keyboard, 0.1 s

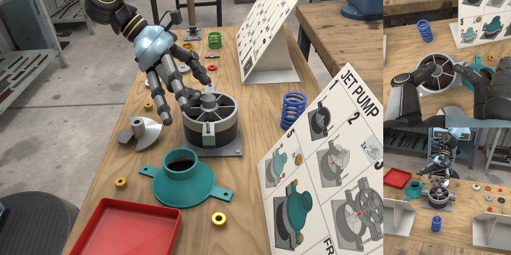R -19 364 615, 68 70 -23, -33 1 -94, 39, tips 0 -38 175, 30 121 160, 0 25 176, -30 124 158. Base. Camera 536, -6 62 78, 100 9 0

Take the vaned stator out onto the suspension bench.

> d3 f2 w9 e3 z9 thumb 0 2 0
